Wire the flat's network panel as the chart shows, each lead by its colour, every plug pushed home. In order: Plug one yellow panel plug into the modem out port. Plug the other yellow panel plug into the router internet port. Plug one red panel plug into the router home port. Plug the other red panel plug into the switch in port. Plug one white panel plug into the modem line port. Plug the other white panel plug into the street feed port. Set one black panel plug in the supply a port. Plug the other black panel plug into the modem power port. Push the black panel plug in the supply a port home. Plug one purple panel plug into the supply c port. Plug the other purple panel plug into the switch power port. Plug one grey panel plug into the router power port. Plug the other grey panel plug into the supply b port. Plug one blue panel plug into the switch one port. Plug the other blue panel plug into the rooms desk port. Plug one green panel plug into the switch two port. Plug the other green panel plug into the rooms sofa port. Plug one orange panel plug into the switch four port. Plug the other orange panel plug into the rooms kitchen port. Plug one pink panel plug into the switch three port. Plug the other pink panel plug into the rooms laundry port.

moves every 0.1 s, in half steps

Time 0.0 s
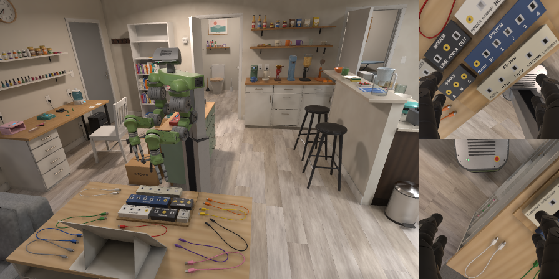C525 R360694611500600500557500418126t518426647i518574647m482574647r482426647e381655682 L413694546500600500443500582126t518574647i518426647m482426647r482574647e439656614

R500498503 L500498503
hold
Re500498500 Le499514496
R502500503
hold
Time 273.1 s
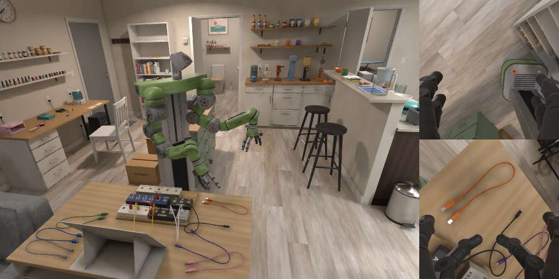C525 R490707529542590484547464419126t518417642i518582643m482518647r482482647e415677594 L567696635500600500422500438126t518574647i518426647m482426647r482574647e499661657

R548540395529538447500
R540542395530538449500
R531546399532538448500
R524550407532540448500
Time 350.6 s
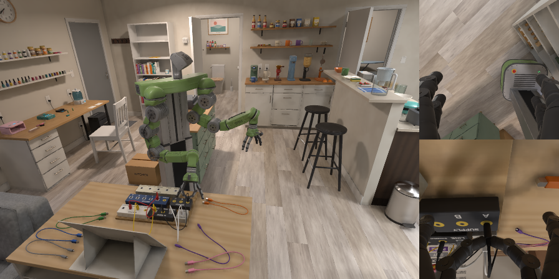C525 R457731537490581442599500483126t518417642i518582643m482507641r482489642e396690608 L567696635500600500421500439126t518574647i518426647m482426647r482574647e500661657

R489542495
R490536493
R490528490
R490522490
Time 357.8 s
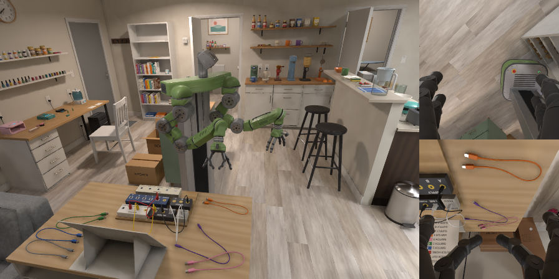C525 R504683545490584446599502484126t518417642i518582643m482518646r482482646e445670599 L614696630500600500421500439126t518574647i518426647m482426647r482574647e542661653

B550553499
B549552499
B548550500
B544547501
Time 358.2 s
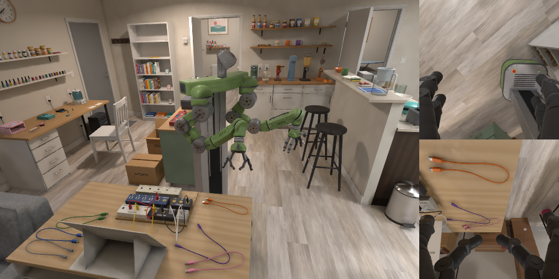C525 R534683542489584446599502483126t518417642i518582643m482518646r482482646e474670596 L643696627500600500421500439126t518574647i518426647m482426647r482574647e572661650

B541543500
B536538500
B531532500
B524525500
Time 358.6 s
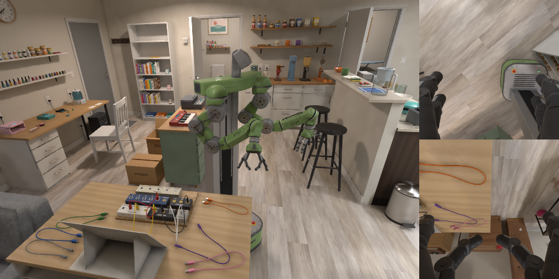C525 R555683540489584446599502483126t518417642i518582643m482518646r482482646e496670594 L664696625500600500421500439126t518574647i518426647m482426647r482574647e594661648

B518518500
B511511500
L493496500
hold
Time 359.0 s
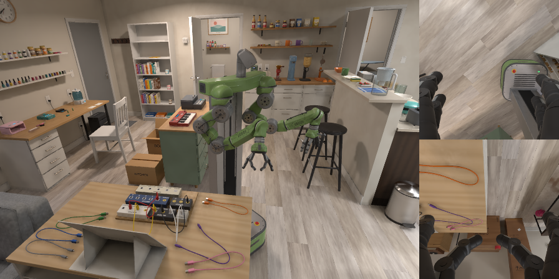C525 R560683539489584446599502483126t518417642i518582643m482518646r482482646e503670593 L670696624500600500421500439126t518574647i518426647m482426647r482574647e601661647

hold
hold
hold
hold
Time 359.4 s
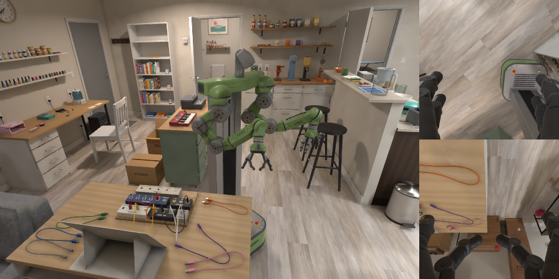C525 R559683539490584446599502483126t518417642i518582643m482518646r482482646e503670593 L669696624500600500421500439126t518574647i518426647m482426647r482574647e601661647

hold
hold
hold
R487488492
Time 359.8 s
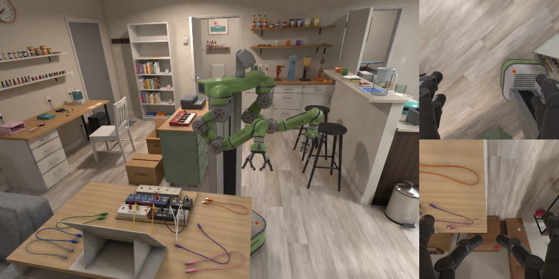C525 R560683539490584446599502483126t518417642i518582643m482518646r482482646e503670593 L669696624500600500421500439126t518574647i518426647m482426647r482574647e601661647

R479478481e500492503
R462484461500496503500e497504510
R446498445499490508500
R429510432500474524500
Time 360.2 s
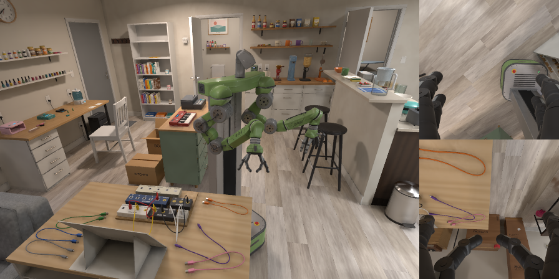C525 R551681530489583446599506489126t518417642i518582643m482518646r482482646e503672594 L669696624500600500421500439126t518574647i518426647m482426647r482574647e601661647

R418514426501460543500e505534514
R411522421501454553500
R406524417502456558500
R405522415504462556500
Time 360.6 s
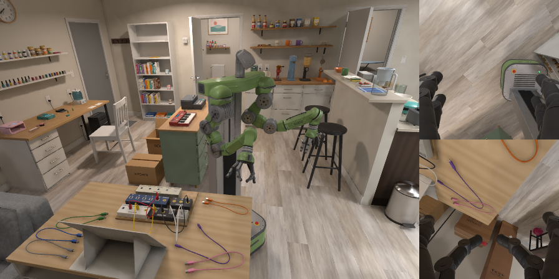C525 R533685513477578443589541519126t518417642i518582643m482518646r482482646e505680596 L669696624500600500421500439126t518574647i518426647m482426647r482574647e601661647

R404520414505470558500
R404518414508476556500
R402514415510480555500
R402510418514484554500
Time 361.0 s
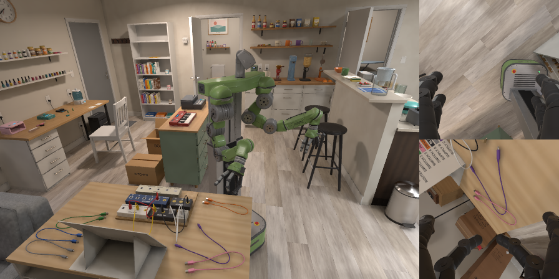C525 R513688495458570442564568536126t518417642i518582643m482518646r482482646e510685591 L669696624500600500421500439126t518574647i518426647m482426647r482574647e601661647

R402506418518488553500
R401500416524494551500
R399496417532498551500
R400488419541502550500
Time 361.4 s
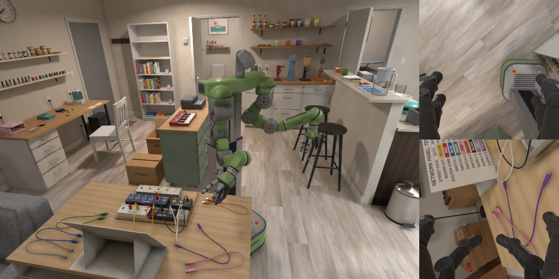C525 R492688479436561453535577553126t518417642i518582643m482518646r482482646e514686576 L669696624500600500421500439126t518574647i518426647m482426647r482574647e601661647

R404482421551506547500
R412474428557510542500
R420470437563510536500
R433468447567510528500
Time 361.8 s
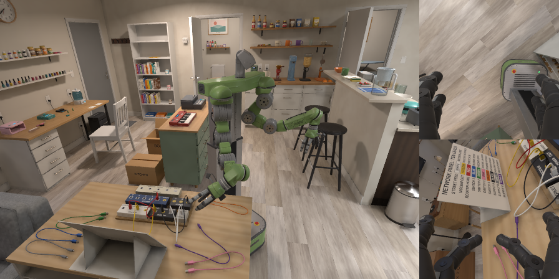C525 R474683465418554483520556580126t518417642i518582643m482518646r482482646e516677551 L669696624500600500421500439126t518574647i518426647m482426647r482574647e601661647

R443468455569510524500
R456470465566508517500
R466476473560504511500
R477482482550502508500
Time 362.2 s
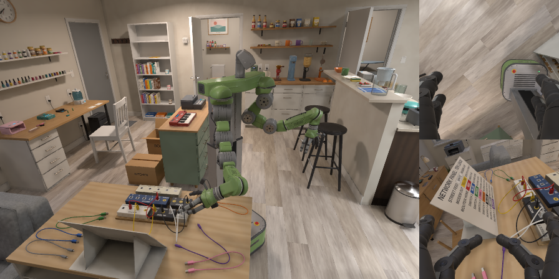C525 R465678458412546511521517596126t518417642i518582643m482518646r482482646e515662530 L669696624500600500421500439126t518574647i518426647m482426647r482574647e601661647

R483488487541502505500
R485492493527500503500
R487494495516500501500
R490496500
